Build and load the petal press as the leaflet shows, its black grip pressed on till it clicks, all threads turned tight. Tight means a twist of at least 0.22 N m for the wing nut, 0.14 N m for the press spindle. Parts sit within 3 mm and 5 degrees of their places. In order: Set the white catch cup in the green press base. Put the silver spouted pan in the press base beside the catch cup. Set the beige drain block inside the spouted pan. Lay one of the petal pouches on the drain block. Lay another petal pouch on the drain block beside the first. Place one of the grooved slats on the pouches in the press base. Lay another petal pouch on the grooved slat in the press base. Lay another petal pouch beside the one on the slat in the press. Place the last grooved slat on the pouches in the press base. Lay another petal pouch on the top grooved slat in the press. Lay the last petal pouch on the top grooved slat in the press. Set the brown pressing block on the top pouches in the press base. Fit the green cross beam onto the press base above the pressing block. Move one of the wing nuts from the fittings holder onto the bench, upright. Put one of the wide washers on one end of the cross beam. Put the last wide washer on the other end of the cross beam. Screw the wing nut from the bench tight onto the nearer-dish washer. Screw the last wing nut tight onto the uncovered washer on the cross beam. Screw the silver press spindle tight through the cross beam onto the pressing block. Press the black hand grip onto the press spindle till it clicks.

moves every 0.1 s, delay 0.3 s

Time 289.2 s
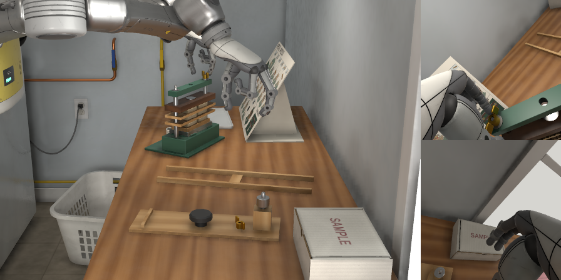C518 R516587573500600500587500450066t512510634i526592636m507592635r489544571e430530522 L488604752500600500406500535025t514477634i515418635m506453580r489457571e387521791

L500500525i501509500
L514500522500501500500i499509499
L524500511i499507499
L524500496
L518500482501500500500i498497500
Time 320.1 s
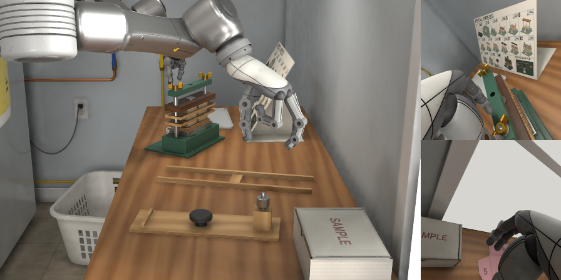C518 R523586520500600500586500450066t512510634i526592636m507592635r489544571e436530469 L471602715500600500457500410019t515474634i516423635m507453580r489456571e390520739

L499506499t501496500i500505500
L499501499500514500500t501496500i500505500
L499499499500537500500t501496500i500505500
L498499500500553500500t500496500i500505500
L497498501500559499500t500501500i500505500
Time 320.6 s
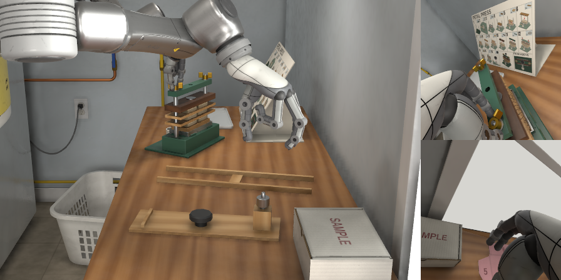C518 R523587520500600500586500450066t512510634i526592636m507592635r489544571e436530469 L471607715500600500452500412008t516466634i517430635m507453580r489456571e390522740

L498498501499556499500t500496499i501505499
L499498500499550499500t501488496i502513496m500500497r500500498
L499498500500535499500t502480493i504520492r500500497
L499498500500517498500t502479492i504521492m500500496r500500497
Lt502479492m500500497r500500497
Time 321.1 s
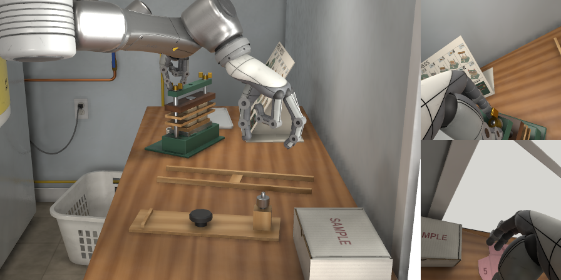C518 R523586520500600500586500450066t512510634i526592636m507592635r489544571e436530469 L471607715499600500401499486004t516464634i517433636m507453579r489456570e368526744

L499497499t502479492m500500497r500500497
Lt502479493m500500497r500500497
Lt502480493m500500497r500499497
Lt502479493m500500497r500499497
L499496498t502479492m500500497r500499497
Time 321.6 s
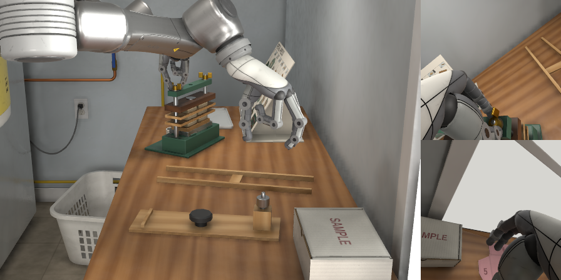C518 R523586520500600500586500450066t512510634i526592636m507592635r489544571e437530469 L471607715500600500400500500003t516463634i518435635m507453574r489456565e366527744

L499495498t502479492m500500497
Lt502479492m500499498r500499498
L499496498500500500500t502479493m500499498
Lt502479492m500499499r500499499
L499496498500501500500t502479493
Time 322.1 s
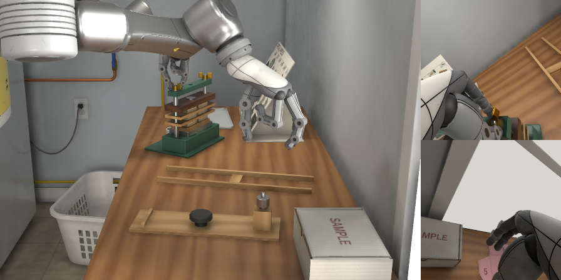C518 R523586520500600500586500450066t512510634i526592636m507592635r489544571e437530469 L471607715500600500400500500003t516463634i518435635m507452569r489454561e366527744

L499496498500507500500t502480492
L499496499500514500500t503479492
L499496499500518500500t503479492
L499496499500520500500t503480493
L499496499500520500500t503480493i503521492
L499496498500520500500
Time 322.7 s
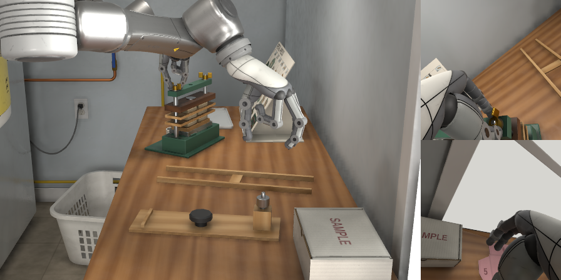C518 R523586520500600500586500450066t512510634i526592636m507592635r489544571e436530469 L471607715500600500400500509003t516463634i518434635m507452568r489454560e366527744

L499496498500520500500
L499496499500520500500
L499496498501520500500
L499496498501520500500
L499496498500521500500
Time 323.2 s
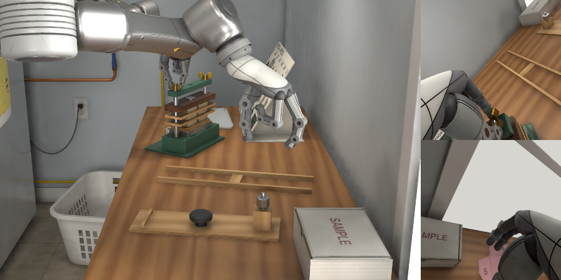C518 R523586520500600500586500450066t512510634i526592636m507592635r489544571e436530469 L471607715500600500411500546003t516463634i517434635m507452568r489454560e368525743

L499496498500521500500
L499496498500521500500
L499496498501521501500
L499496498501517501500
L499496498500512500500
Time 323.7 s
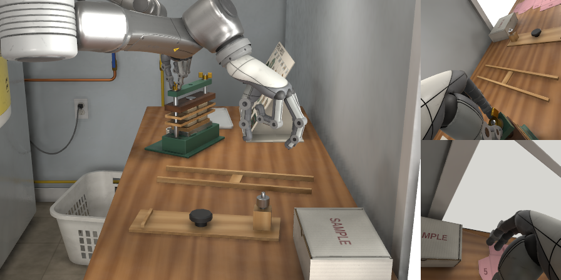C518 R523586520500600500586500450066t512510634i526592636m507592635r489544571e436530469 L471607715501600500429500570003t516462634i517434636m507452568r489454560e374524743

L498496498500509500500e513495497
L498496498500508501500
L499496498501508501500
L499496498501508500500
L499496498501508500500
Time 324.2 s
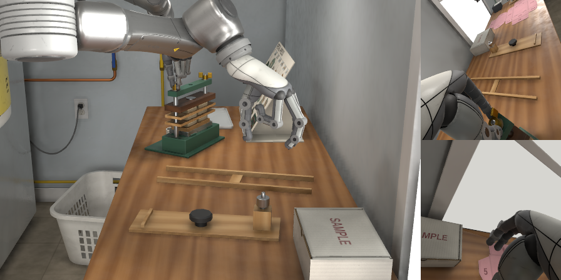C518 R523586520500600500586500450066t512510634i526592636m507592635r489544571e436530469 L471607715501600500449501586003t516462634i517434636m507452568r489454560e381522742

L499496498500508500500
L499497498500509501500t503481493
L499496498501509501500t503481493
L499496498501509500500t503481493
L498496497500509500500t503480493i504523492
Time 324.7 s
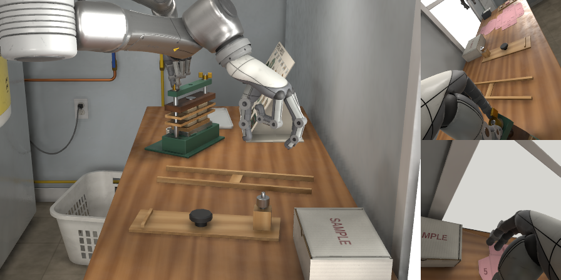C518 R523586520500600500586500450066t512510634i526592636m507592635r489544571e436530469 L471607715501600500459501591003t516462634i517434636m507452568r489454560e384522741

L499498498500500500500t503480493
Lt502478492i504523491
Lt502478492
Lt502478492
Lt502478492
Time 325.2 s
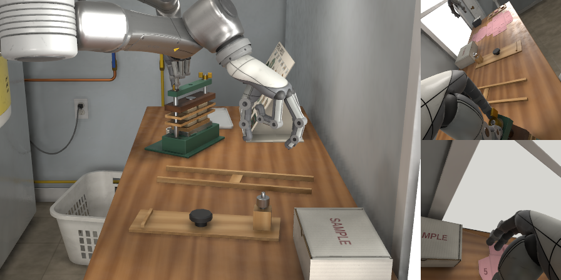C518 R523586520500600500587500450066t512510634i526592636m507592635r489544571e436530469 L471607715501600499463501593003t516462634i517434636m507452568r489454560e385522741

Lt502479492i504521492
Lt501490497i502510497
Lt500501500i499500500
L499497499i500499500
hold
L499494499t500501500i500500499
L499488499i500499500
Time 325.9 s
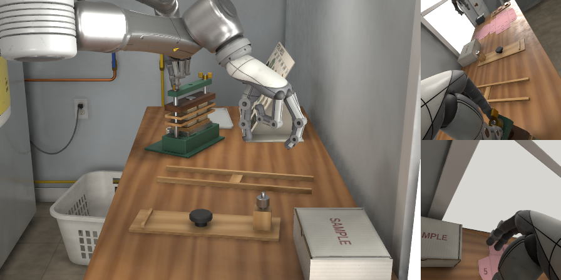C518 R523586520500600500586500450066t512510634i526592636m507592635r489544571e436530469 L471607715501600499463501593005t516464634i516433636m507452568r489454560e385522741

L499479499t500505499i500496499m500500501r500500501
L499473500t499507499i500493499m500500502r500502505
L498471500t499507499m499501508r500503507
L498473499t500503500i500498500m499500506r500502507
L498480499m500500507r500501506
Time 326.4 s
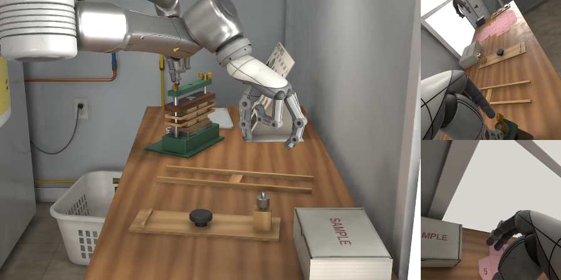C518 R523586520500600500586500450066t512510634i526592636m507592635r489544571e436530469 L471600715501600500464501593014t515470634i516428635m507452569r489455562e383522741

L498490499m500500502r500500504
Lm500500502
Lm500500502
hold
Lm500500502
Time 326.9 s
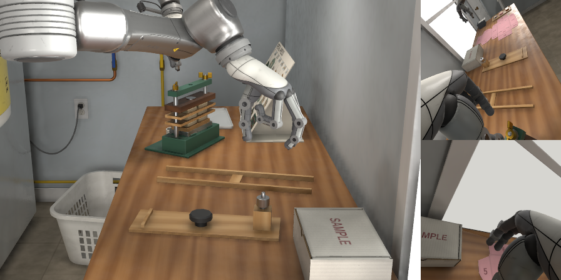C518 R523586520500600500586500450066t512510634i526592636m507592635r489544571e437530469 L471592715501600500464500593018t515473634i516425635m507453577r489457571e381521741

Lm500500502
L498500500
hold
hold
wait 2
Lt499505502i500494502m499500506
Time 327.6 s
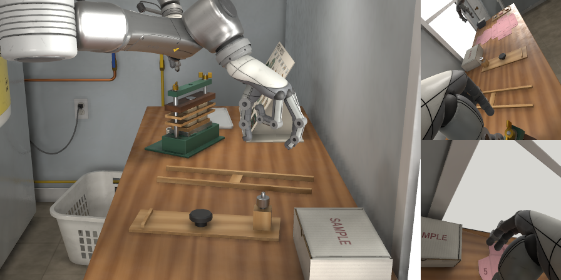C518 R523586520500600500586500450066t512510634i526592636m507592635r489544571e436530469 L471592715500600500464500593018t515473634i516425635m507453580r489457571e380521741

Lt497516502i502483502m498495524
Lt495528501i505472501m497471546
Lt495530498i507475499m501447546
Lt497520497i505483498m501448526
Li504491498m501466506
Lm501482500
hold
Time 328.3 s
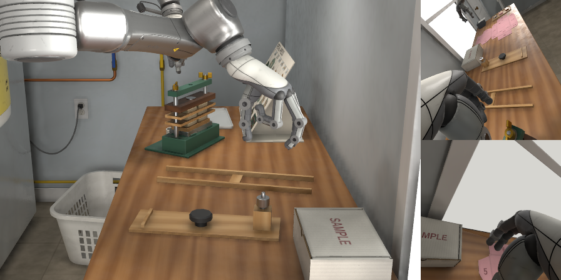C518 R523586520500600500586500450066t512510634i526592636m507592635r489544571e436530469 L471592715500600500464500593084t510504635i523394637m506413634r489457571e380521741

hold
L504502486500498500500t501496501i500501501m500503500
L510505471500495500500t501493501i500505501m500507500
L517509456501492500500t502490500i500508500m500510500e521493494
L521511447500490500500t502490500i500509500m500511500e527491492
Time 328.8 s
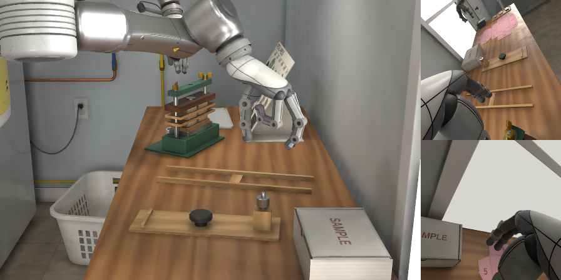C518 R523586520500600500586500450066t512510634i526592636m507592635r489544571e436530469 L471592715500600500464500593104t509510633i525388635m507387635r489457571e380521741

L523512441500489499500t502490500i500509500m500511500e533490489
L522513441500489499500t502491500i500510500m500511500
L522512441500489499500t502490500i500511500m500510500
L522512441499489499500t502490500i500510500m500510500e544486478
L523513441500489499500t502490500i500510500m500511500e548485473
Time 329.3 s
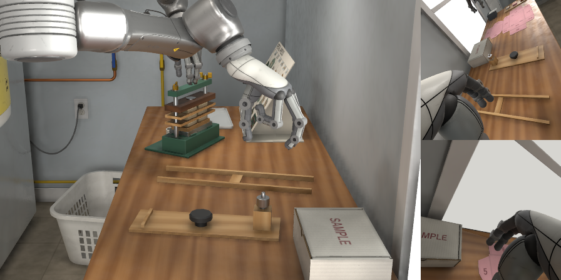C518 R523586520500600500586500450066t512510634i526592636m507592635r489544571e437530469 L480597694499600501452499588079t511496634i525400636m507402635r489457571e391518738

L523513441500489498500t502490500i500510500m500510500e548496474
L522513441500489498500t500497500i500505500m500505500e546508477
L521513441499489499500t500498500i500505500m500503500e546518478
L522513441499489499500t500502500i500502500m500501500e547525476
L523513442499489498500t500493499i500505499m500504499r500500499e546530474
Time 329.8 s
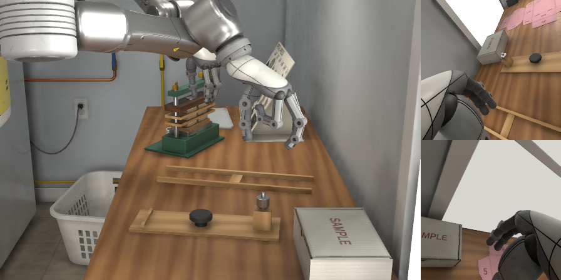C518 R523586520500600500586500450066t512510634i526592636m507592635r489544571e437530469 L493605662499600502434498575043t514479634i525418636m507420635r489457571e417513725

L523514441499489498500t500499500i500501500m500501500r500500501e546531470
L524513441499489498500t500498500i500502500m500501500r500500501e545530465
L524513441499489499500i500499500m500499500e543529460
L524513442499489499500m500499500e540527455
L523513442499489499500e537524450
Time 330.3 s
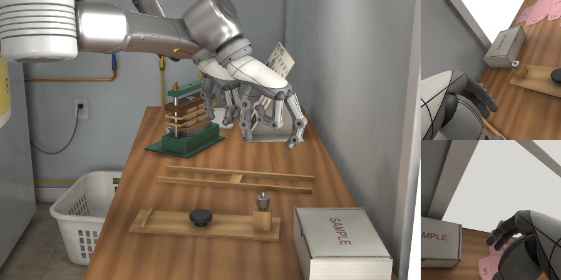C518 R523586520500600500586500450066t512510634i526592636m507592635r489544571e436529469 L505612632499600501421499562037t514476634i525423635m507423635r489457571e440525711

L523513442500488498500e534523445
L523514443500488498500e530523442
L523515444500489499500
L522517447500490499500
L519519454500491499500
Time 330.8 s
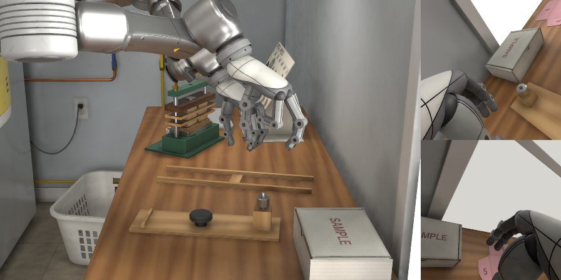C518 R523586520500600500586500450066t512510634i526592636m507592635r489544571e436529469 L516619605499600501412499547038t514476634i525422635m507422635r489457572e455534691

L512520470500494498500
L505519487500497498500e504519480
L501512499
L500503502499499499500
L499499501
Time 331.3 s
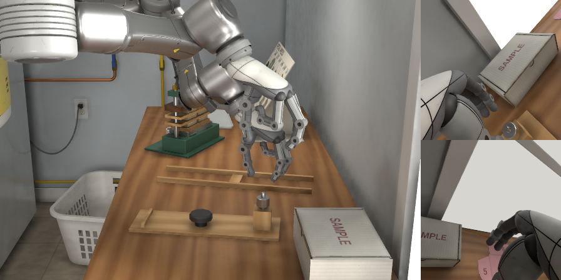C518 R523587519500600500586500450066t512510634i526592636m507592635r489544571e436529469 L527629580499600501405499532038t514476634i525422635m507422635r489457572e464547663

hold
L499500500
L498505502
L497511504
L497521504
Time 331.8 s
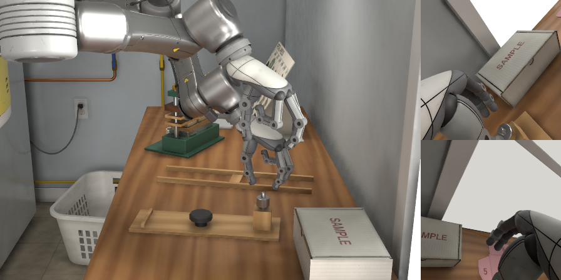C518 R523586520500600500586500450066t512510634i526592636m507592635r489544571e436529469 L527631580500600500405500531038t514476634i525422635m507422635r489457572e464548663

L498526502
L499522501
L499513500e500511495
L499505501e500505497
L498501501e500500497
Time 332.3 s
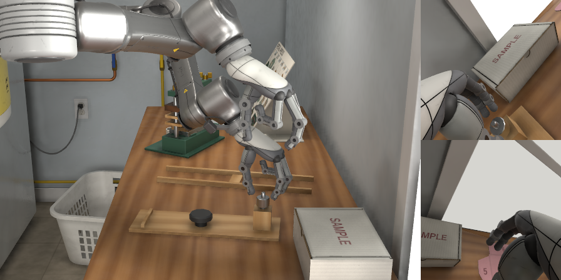C518 R523586520500600500586500450066t512510634i526592636m507592635r489544571e436529469 L526639581500600501405500531038t514476634i525422635m507422635r489457572e464555663

Le500501498
hold
hold
hold
hold
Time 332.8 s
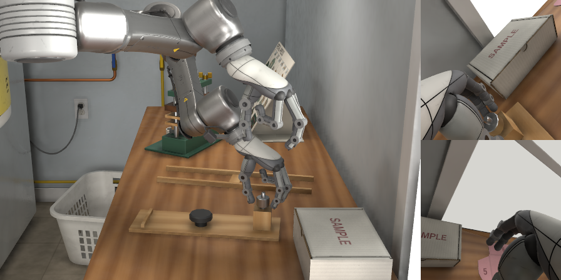C518 R523586520500600500586500450066t512510634i526592636m507592635r489544571e436529468 L526643580500600500405500531038t514476634i525422635m507422635r489457572e464556662

L499498502
L499498503
hold
hold
hold
Lt500497500i500503500m500503500
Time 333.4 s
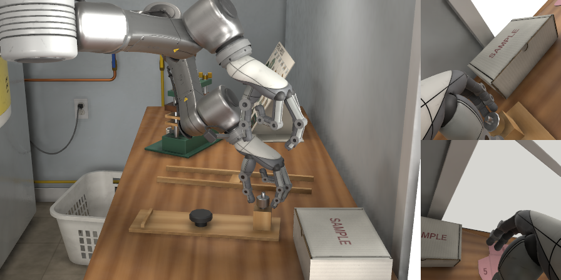C518 R523586520500600500586500450066t512510634i526592636m507592635r489544571e436529469 L526643581500600500405500531038t514476634i525422635m507422635r489457572e464557663

Lt501496500i500504500m500505500
L499499501i500504500
Lt501497500i500504500m500505500
Lt500497500i500504500m500505500
Lt500497500i500504500m500505500
Lt500500501i500505500m500505500
Lt500499500i501500500m500501500
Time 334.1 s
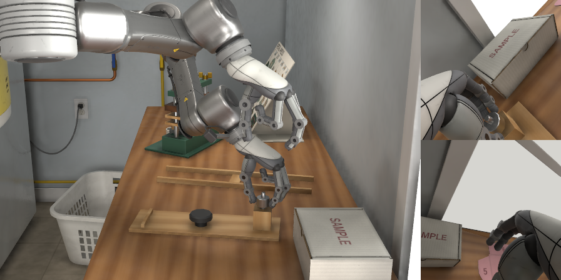C518 R523586520500600500586500450066t512510634i526592636m507592635r489544571e436529469 L527643581500600500405500531029t515472634i525427635m507428635r489457572e464557663

Lt501490498i500503499m500503498r500500498
Lt502482495i499506498m500506497r500500497
Lt502478493i498510497m500510496r500500497
Lt502480494r500500497
L499496501t502480494i498512497m499511496r500500497
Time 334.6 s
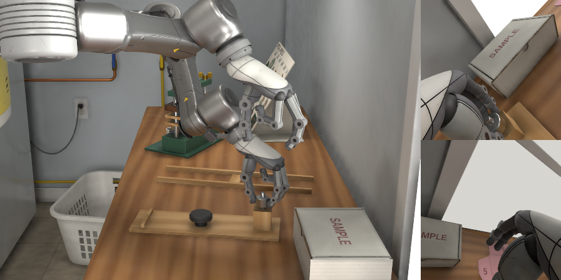C518 R523586520500600500586500450066t512510634i526592636m507592635r489544571e436529469 L527643581500600500405500531023t515470634i526430635m507431635r489457571e464557663

L499490501t502480494r500500497
L499483501t502480494r500500497
L499478501t502479494r500499497
L499474501t502479494r500499497
L499473501t502479494r500499497e500480499
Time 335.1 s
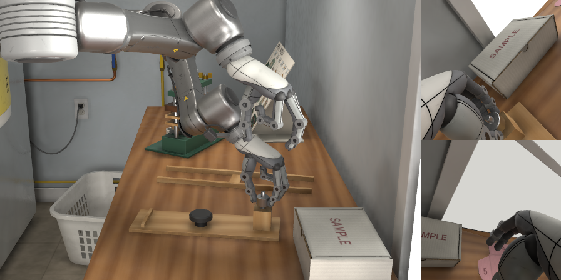C518 R523587520500600500586500450066t512510634i526592636m507592635r489544571e436529469 L527642581500600500405500531022t515469634i525430636m506432635r489457566e464556663

L497474506t502479493r500499498
L494475515t502479493
L491476531t502479493r500498499
L486476546t501480494
L482478557t501480494e483481551
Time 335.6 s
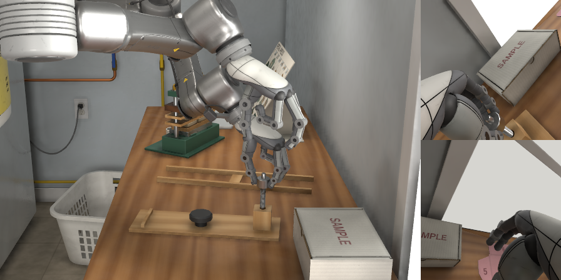C518 R523586519500600500586500450066t512510634i526592636m507592635r489544571e436529468 L526629582500600500405500531021t515469634i525431636m506432635r489455561e464545667

L481480562t501480494e478479553
L481482562500499501500t501480494e475480550
L481482561t501479494e471482550
L481483561t501479494e468485548
L481484562t501479493e465484545
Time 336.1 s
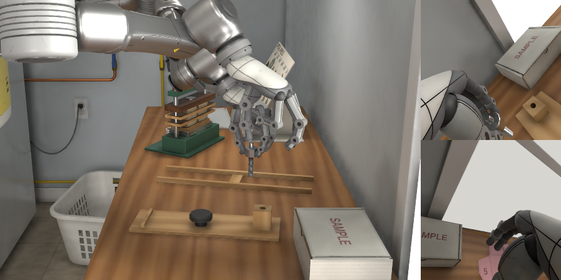C518 R523586520500600500586500450066t512510634i526592636m507592635r489544571e436530468 L519618607501600500405501531021t515469634i525430636m506432635r489453560e454535693

L481484562t501479493e462485543
L481483562500499501500t501479493e459486540
L481483562t501480493e457485536
L481483561t501480494e455486533
L481483561501499500500t501480494e454488530
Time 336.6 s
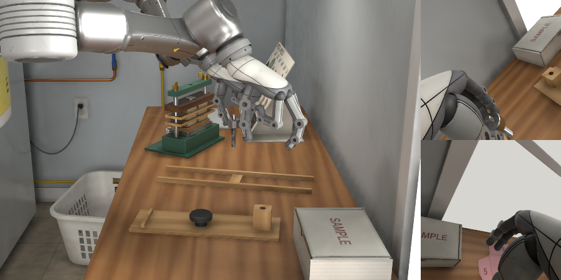C518 R523586520500600500586500450066t512510634i526592636m507592635r489544571e436530468 L510610638501600500405501530021t515469634i525430636m506432635r489453560e434527717

L481484562t501480494e453490527
L481483561t501479494e453490523
L482483561t501479494
L482482560500499501500t501479493
L481483560t501479493
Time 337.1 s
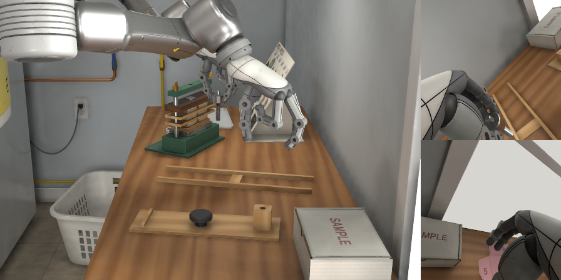C518 R523586520500600500586500450066t512510634i526592636m507592635r489544571e436529469 L501602669501600500404501529021t515469634i525431636m506432635r489453560e409522733

L481482560t501479493
L481483560t500480494
L482483560501499500500t500480494
L482484560t500480494
L482486558t500479494
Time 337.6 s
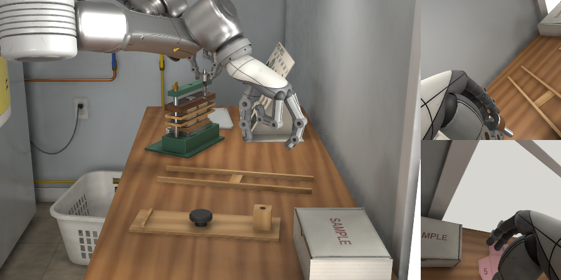C518 R523586520500600500586500450066t512510634i526592636m507592635r489544571e436530469 L492594700500600499404500528021t515469634i525431636m506432635r489453560e385521741

L483490555t500479493
L487498542t500479493
L492508524t500479493
L497511508t500480494
L499506501t500480494
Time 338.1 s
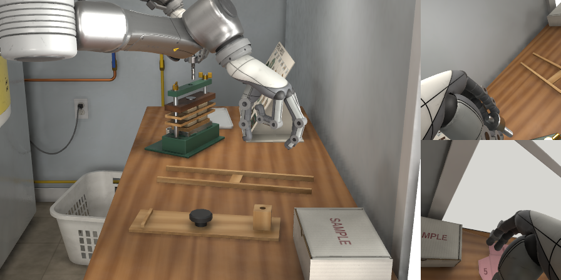C518 R523586520500600500586500450066t512510634i526592636m507592635r489544571e437530469 L483588730500600500404501527021t515469634i525431636m506432635r489453560e371523743

Lt500480494
Lt500480494
Lt500480493
Lt500480493m500509496
L499499498t500480494
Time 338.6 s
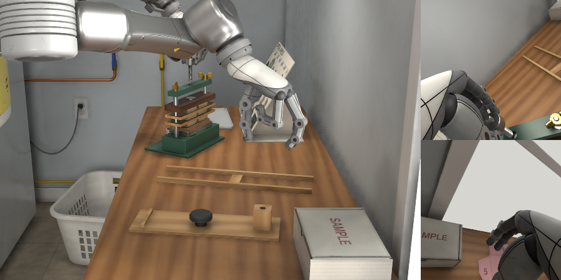C518 R523586520500600500586500450066t512510634i526592636m507592635r489544571e437530469 L482591734500600500404500527021t515469634i525431636m506432635r489453560e371524743

L499499497t500480494
L499498497t500480494i499512496
Lt500479494
Lt500479494
Lt500479494m500509497
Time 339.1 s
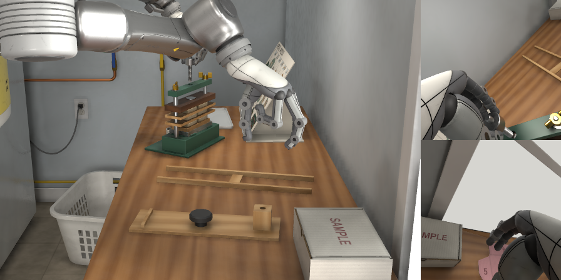C518 R523586520500600500586500450066t512510634i526592636m507592635r489544571e437530469 L482592734500600500404500527022t515469634i525431636m506432635r489453560e371524743

Lt500479494
L499499499t500479494
L500500500499499501500t500479493
L500502500t500479493
L500503499500500500500t500479493i497511496
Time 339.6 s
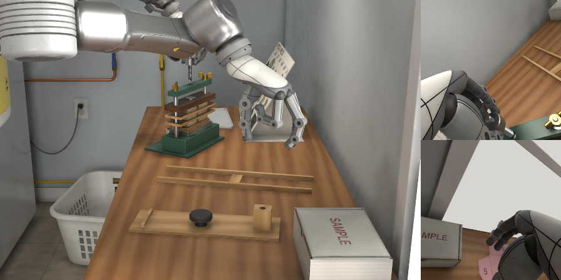C518 R523586520500600500586500450066t512510634i526592636m507592635r489544571e437530469 L482591734500600500404500527021t515469634i526431635m507433635r489453560e372524743

L499504499t500479493
L498504499t500480494
L498504499t500480494
L498505498t500480493
L499505498t500480493
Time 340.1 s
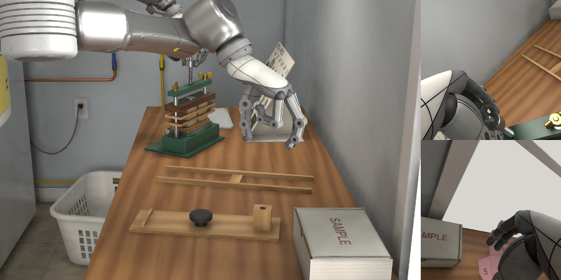C518 R523586520500600500586500450066t512510634i526592636m507592635r489544571e437530469 L482594734499600500404499527021t515469634i525431635m507433635r489453560e373524743

L499504499t500480493
L499504499t500480494
L499504499t499480494
L499504499t499480494
L499504499t499479494
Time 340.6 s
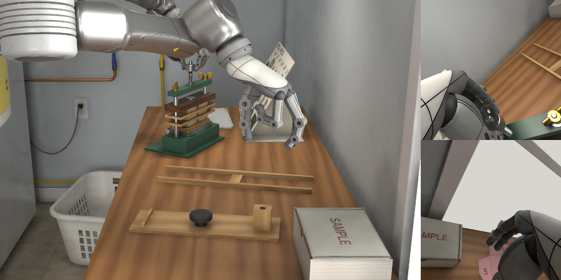C518 R523586520500600500586500450066t512510634i526592636m507592635r489544571e437530469 L482597734499600500404499527021t515469634i525431635m507433635r489453560e373524743

L498505499t499479494
L498505498t499479494
L499504499t499479493
L499504499t499479493
L499504499t499479493
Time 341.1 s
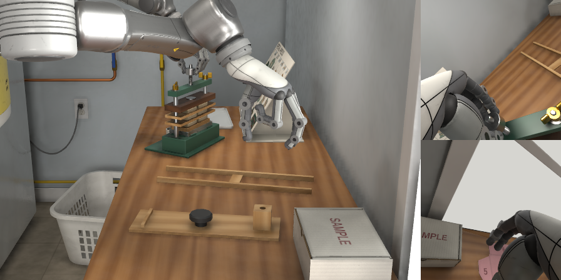C518 R523586520500600500586500450066t512510634i526592636m507592635r489544571e437530469 L482600734499600500404499527021t515470634i525431635m506433635r489453560e374524743

L499504498t499479493
L499504498t499480494
Lt499479494
L499498499t499479494m500508497
Lt499479494
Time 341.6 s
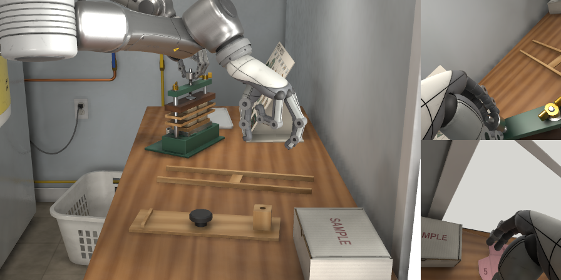C518 R523586520500600500586500450066t512510634i526592636m507592635r489544571e437530469 L482603734500600500404500527021t515470634i525431635m506433635r489453560e375524743

Lt499479494
Lt499478493
Lt499478494
Lt499478494
L499499498500503500500t499476492i498512496m500509496
L498499498500517500500t500475491m500510496
